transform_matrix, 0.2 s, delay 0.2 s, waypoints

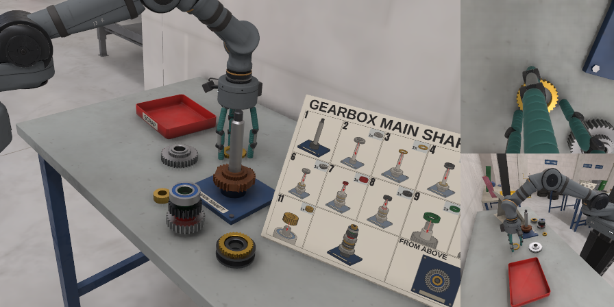R 662 -184 13, 0 0 -100, -53 -85 0, 75. Camera -102 -951 614, 61 62 -49, 73 -68 5
matrix: 0.851 -0.525 0.001 0.662 -0.525 -0.851 -0.003 -0.184 0.002 0.002 -1.000 0.013; gripper: 0.075

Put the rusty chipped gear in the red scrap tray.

matrix: 0.851 -0.525 0.007 0.662 -0.525 -0.851 -0.001 -0.185 0.006 -0.002 -1.000 0.019; gripper: 0.078
